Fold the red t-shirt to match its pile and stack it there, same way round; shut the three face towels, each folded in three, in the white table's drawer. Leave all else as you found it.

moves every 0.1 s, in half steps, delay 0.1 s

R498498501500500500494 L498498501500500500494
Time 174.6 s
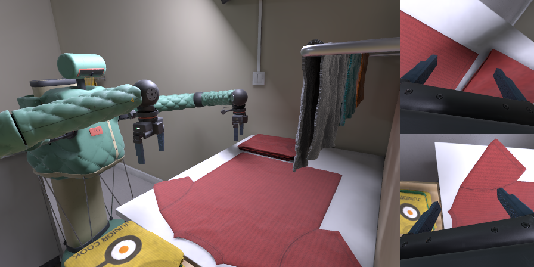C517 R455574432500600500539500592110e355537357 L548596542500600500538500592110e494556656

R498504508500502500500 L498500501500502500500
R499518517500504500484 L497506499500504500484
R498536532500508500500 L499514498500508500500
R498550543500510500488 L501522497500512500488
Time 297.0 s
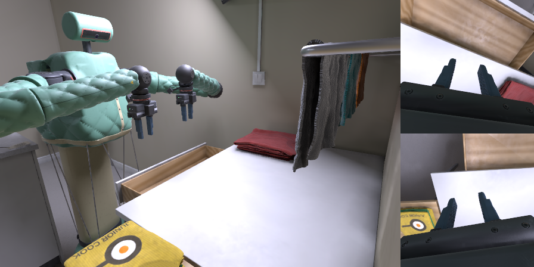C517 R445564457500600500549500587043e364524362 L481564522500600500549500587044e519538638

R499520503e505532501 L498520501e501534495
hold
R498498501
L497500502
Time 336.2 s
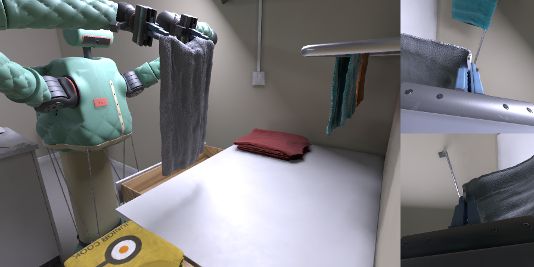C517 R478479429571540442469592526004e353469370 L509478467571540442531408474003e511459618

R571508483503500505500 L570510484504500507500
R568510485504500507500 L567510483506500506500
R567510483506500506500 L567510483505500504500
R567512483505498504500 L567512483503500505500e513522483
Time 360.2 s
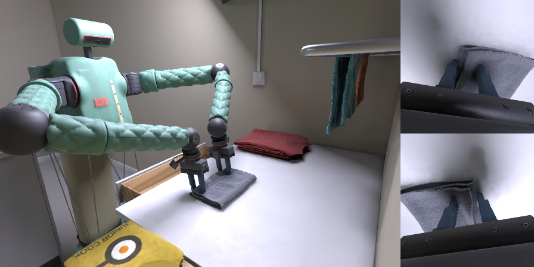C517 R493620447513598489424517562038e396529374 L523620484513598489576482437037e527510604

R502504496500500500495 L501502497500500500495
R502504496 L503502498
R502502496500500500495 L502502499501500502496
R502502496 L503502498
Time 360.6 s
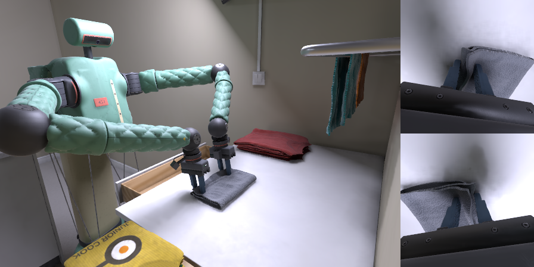C517 R494620447513599489424517562028e396529374 L524620483514598488576482437027e527510603

R501504497500500500495 L502502499500500500495
R502504496 L502502499
R502502496498500501490 L502502499502500499490
R501502495498500501490 L502502496502500499490
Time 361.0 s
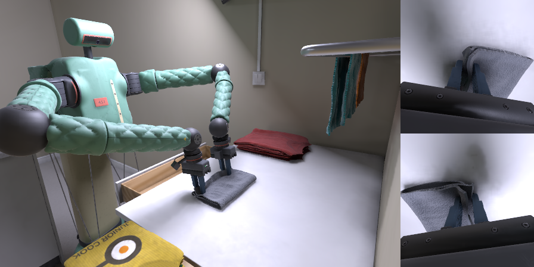C517 R495620446514598489424517562020e396529374 L525620482513598488576482437020e527511603

R501504495500500500492 L502502496501500502493
R502504496500500500493 L503502498501500502493
R501504497500500500493 L502502499500500500494
R499504498500500500493 L500502500500500500494
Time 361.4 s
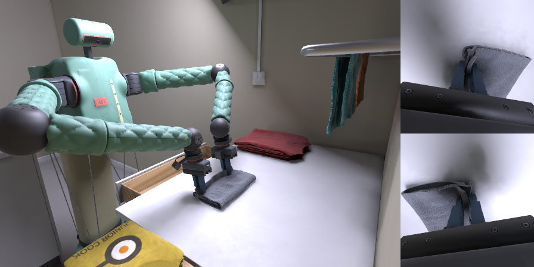C517 R496620445514598489424517562014e396529374 L526620482513598489576483437011e527511602

R499504498500500500494 L501502502500500500495
hold
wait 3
R497490499 L497488502
R494472501501500502500e507488503 L495472503501498502500
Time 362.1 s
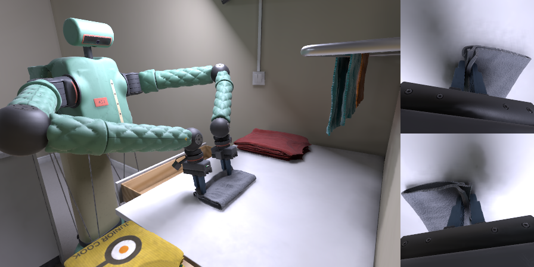C517 R496620445514598489424517562013e396529374 L526620482513598489576483437011e527511602

R490452503e502476499 L491452505e498482497
R485436507502500503500e496472498 L486436508504500502500e497468502
R480428510502500503500e495474496 L482426509504500502500e497468502
R477430512502500503500e496476498 L479430512504500502500e497476507
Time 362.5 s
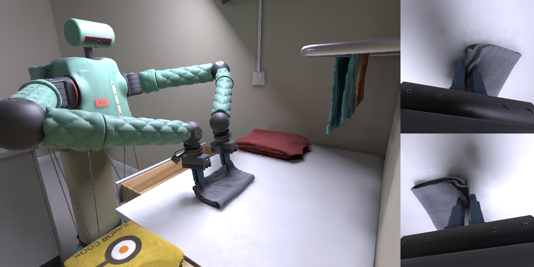C517 R495612446512599490423516562012e394524373 L525611482512599490576484437010e526505604

R474434516502500503500e495476499 L476432514502500503500e496476509
R473432517502500503500e493474497 L472434519502500503500e496474512
R469434521502500503500e492476498 L467434522502500503500e495474510
R462436523502502503500e491476496 L463438524504500502500
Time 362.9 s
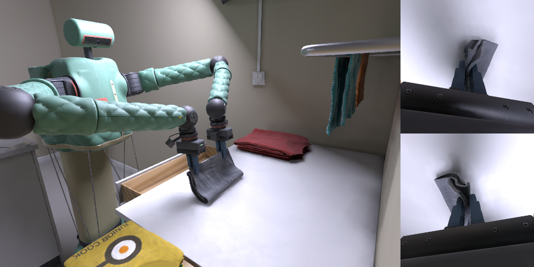C517 R490598448510599492423513563012e391517371 L520597485510599491576487437010e525498608

R457444526502500503500e492478498 L457442526504500502500
R456452527502500503500 L456452527504500502500
R452466529503500505500 L453466531502500503500
R450474530 L450474530502500503500
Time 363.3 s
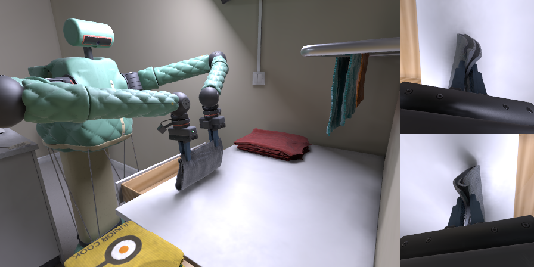C517 R480585454508600494423510563012e387511370 L510585491508600494577490436010e523491614

R445482533502500503500 L447482532502500503500e498494508
R439484535 L440484536504500502500e498492508
R436486537504500502500 L436486537e498494508
R434488538 L434488538502500503500e497500507
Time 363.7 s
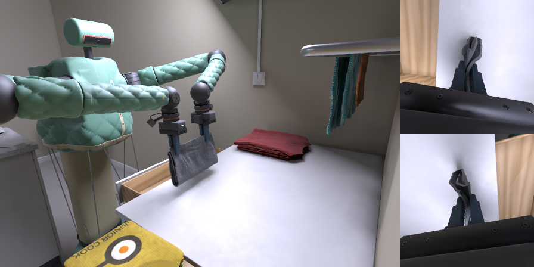C517 R469582461506600495423508563012e384509368 L499581497506600495577493436010e522488618

R439492535502500503500 L440492536502500503500e498500508
R442498535 L442498535502500503500e500502507
R445514533503500505500 L444514534504500502500
R447530532503500505500 L448530534505500504500
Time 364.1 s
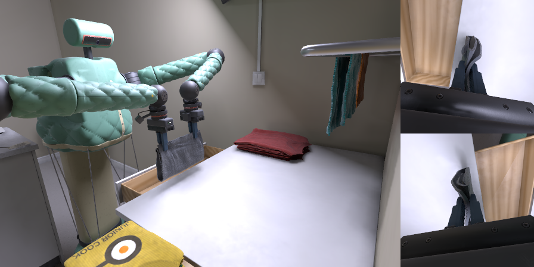C517 R458581467505600496423506563012e382509368 L487580503504600496577494436010e521487620

R452548529505500504500 L455548530506500506500
R461558524505500504500e505536501 L462558526
R474560516503500505500 L474560516502500503500
R486560508 L486560508e509536480
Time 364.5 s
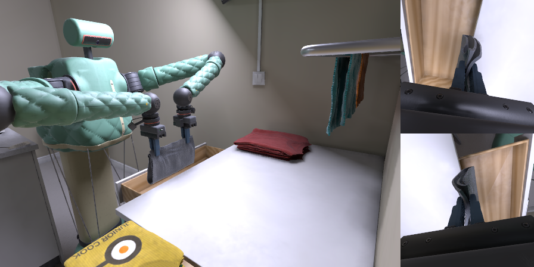C517 R448590473502600499423502563012e382515367 L478590509501600499577499436010e522492619

R493562504 L496562505501498502500e508536479
R495562503 L496562505
R497554502 L497554502
R497540502 L497540502
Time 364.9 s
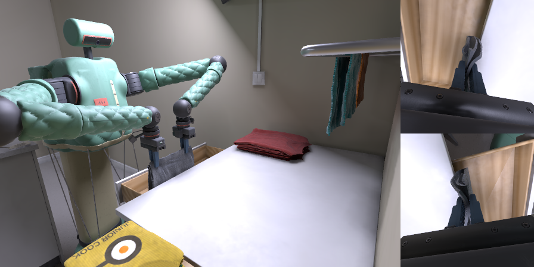C517 R446605474500600500423500564012e384525368 L476605511499600500577500437010e525501616

R497520502 L497522502
R498504501
hold
R498498501
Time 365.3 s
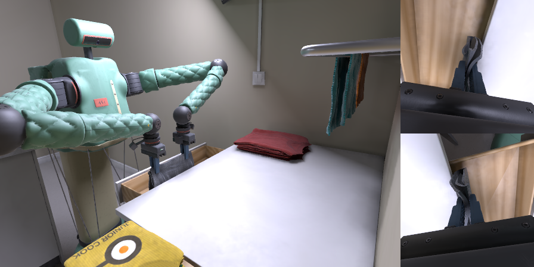C517 R446609474500600500423500564012e384526368 L476609510500600499577500437010e525503615

hold
R498502501 L500500500
R498512501 L498510501
R497524502 L497524502
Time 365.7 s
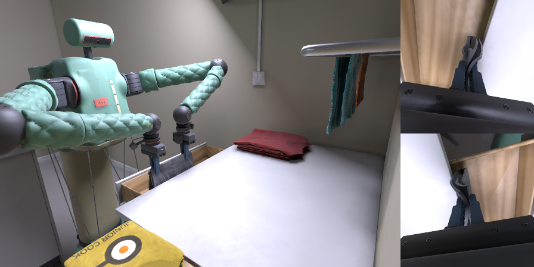C517 R446610474500600500423500564012e385527368 L476610510500600499577500437010e525504615

R495536503 L496536505
R491540505e507524503 L494542506e505526485
R489540509499500498500e508524505 L490542511499500498500
R485536514e508526505 L485536514498500497500
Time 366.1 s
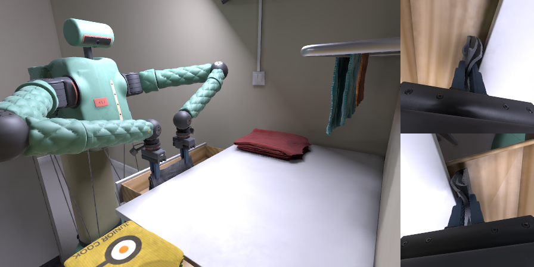C517 R445617474500600500423500564012e385531369 L475617511499600500577500437010e526508613

R476534519498500497500e509528506 L476534519498500497500
R473532521497500495500 L474532523498500497500
R471532522 L472532524498500497500
R472534524496500498500 L472534524498500497500
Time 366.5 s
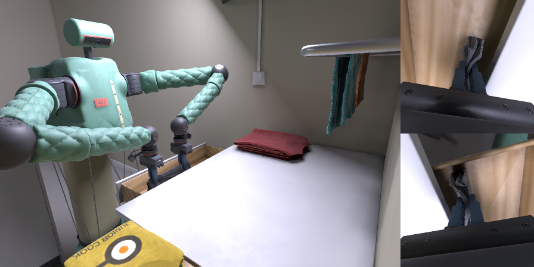C517 R442624478503600498423503563012e387536370 L471624514502600498577497436010e526513613

R474532523496500498500 L474532523498500497500
R474532523 L474532523498500497500
R473532521498500497500 L474532523498500497500
R473532521 L473534521498500497500
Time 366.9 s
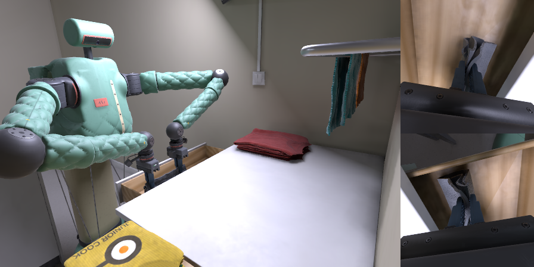C517 R436632482504600497423505563012e389543372 L466632519504600496577495436010e526519613

R473534521 L473534521
R475534520e510528513 L476534522
R475534520 L476534522e496554516
R476534522 L476534522e492568526
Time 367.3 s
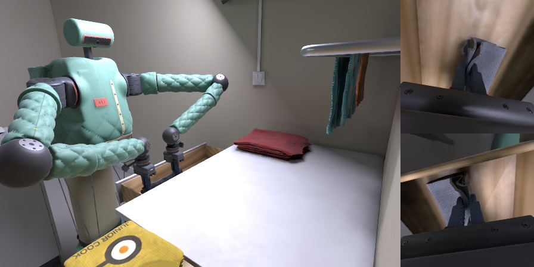C517 R431639486505600496423507563012e391550374 L461639523505600496577493436010e526527613

R475536520 L476536522500500500500
R476534519501500502500 L476534519501500502500
R482526513 L482526513
R486518508501500502500 L489516509
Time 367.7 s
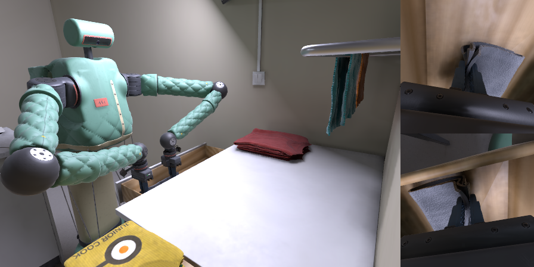C517 R426647490505600496423506563012e392557377 L456647527505600496577494436010e525538617

R491508505 L494508506
hold
L498498501
hold
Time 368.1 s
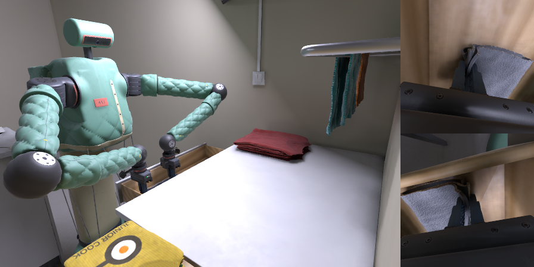C517 R424650492504600497423505563012e392559378 L454649528504600496577494436010e525540617

R499498498500500500505 L498498501501500502506
hold
R498500501500500500510 L498498501500500500510
R497498502500500500506 L497496502502500499507
R497496502500500500509 L497494502502500499510
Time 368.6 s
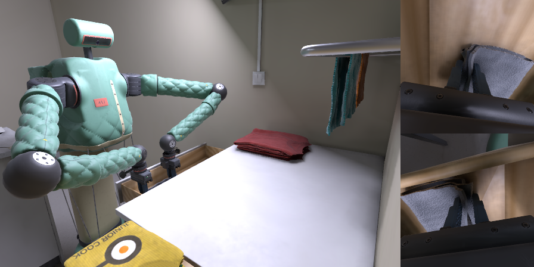C517 R425650492504600497423505563022e392559377 L455650528504600496577495436020e525540617

R495490503 L495490503
R493484504501500502521 L493484504501500502521
R493470504502500503500 L493470504
R495454503502500503506 L497454502502500503504
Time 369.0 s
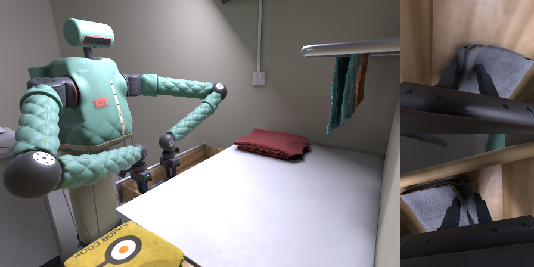C517 R424648492504600497423505563039e392559377 L454648529503600497577496436040e525539617

R500432500502500503500e503454489 L498434501505500504500e507450503
R503420498502500503500e503444486 L502418496504500502503e507440503
R505414497e503440486 L506414494e505440509
R509420495499500498504e503446489 L509420495499500498500e500444516
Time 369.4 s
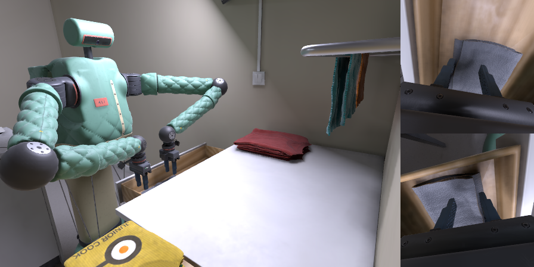C517 R424636492501600499423502564045e393551375 L454635529501600499577498436047e525530618

R515418493497500495500e504444491 L515420493496500498500e498442520
R518424491495500496500e505448492 L518422491495500496500
R524422490495500496500e507446496 L524422490496500493500
R527430491495500496500e507448496 L527428491496500493503
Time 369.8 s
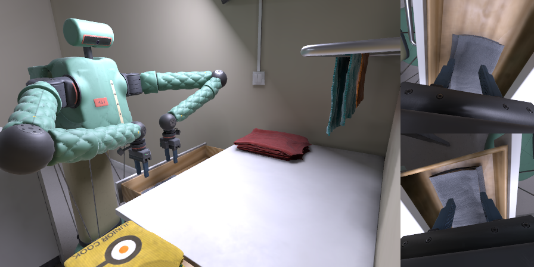C517 R427619491503600497423504563049e394539374 L457619527503600497577496436047e525518623

R524444493497500495500e503460498 L524444493497500495500
R517460494498500497500e501468497 L517460494
R507480496e497488499 L507480496
R502492499499500498500e497500499
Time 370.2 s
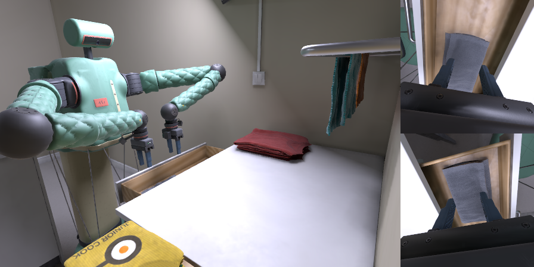C517 R432607489506600495423508563049e395530374 L462607526506600495577492436050e524510627

Re497504499
hold
hold
hold
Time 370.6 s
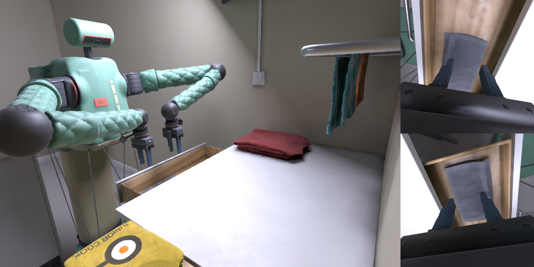C517 R433607489507600494423509563049e395530374 L463607526506600495577492436050e524509627

hold
R516488492495500496500 L517486494494500494500
R538474482491500489500 L543474486488500488500
R565460472484500482500 L570460476484500482500
R583452466481500476500e520452509 L587452471482500478500
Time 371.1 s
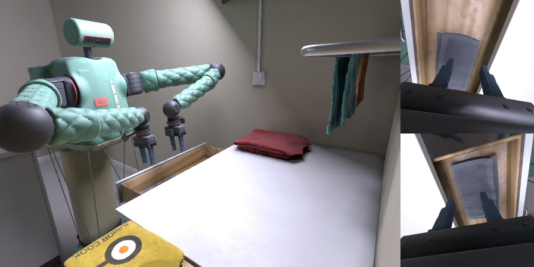C517 R438604486512599490424515563049e396528374 L469604524512599490576484437050e523508630

R592448463478500476500e523448512 L597448467480500475500e486478543
R596450461478500476500e521454511 L599450466477500474500e486484543
R594454462477500474500e522464513 L598454464477500474500e488492535
R592460463479500473500e523470514 L596460465477500474500e489502532
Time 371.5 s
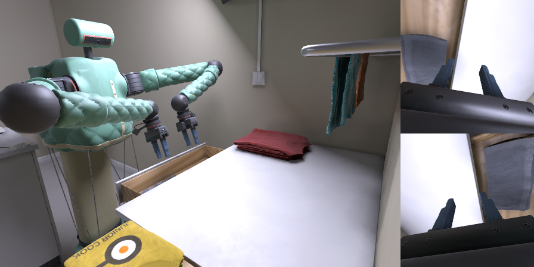C517 R458594479528593476428537559049e401517376 L489593517529593476571462441050e520503640

R597464463478500471500e525474518 L599462466476500472500e490508527
R598466464475500471500e530478519 L599466466475500471500
R599468466475500471500e535480523 L601468467475500471500
R599472466474500469503e536486525 L601472469474500469500
